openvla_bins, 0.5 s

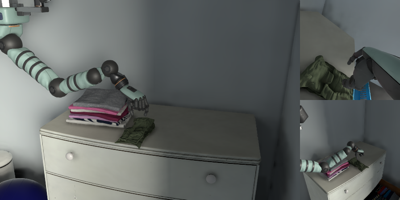R -53 60 1338, 7 96 29, 92 5 -39, 30, tips 15 16 124, 23 77 126, 5 44 74, -11 40 66, -27 38 59. Base. Camera 1447, 1 -95 -32

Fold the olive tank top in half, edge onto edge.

143 126 181 133 131 134 108 128 122 128 129 134 128 128 128 128 128 128 128 128 128 128 128 128 128
